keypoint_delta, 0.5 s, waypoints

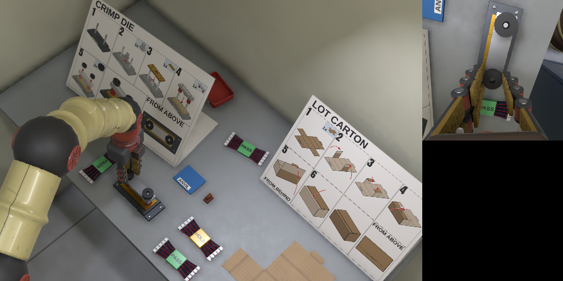R -122 1622 865, -1 100 0, -50 0 -86, 26. Base. Camera 2489, 5 86 51, 100 -6 0

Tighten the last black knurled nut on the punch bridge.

R500500500510499512492499485 B500500500
